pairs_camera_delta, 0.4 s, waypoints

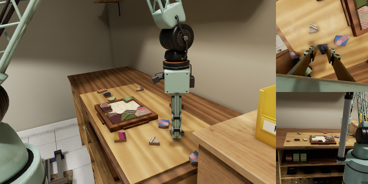R 147 141 741, 7 94 33, 14 -34 93, 42. Base. Camera 1230, -7 -94 -33

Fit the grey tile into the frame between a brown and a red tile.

position x=-5 y=-24 z=-7 rotation rx=+0.2 ry=+3.3 rz=+1.2 grip=-9 | base forward=+0 left=+0 turn_left=+0.0
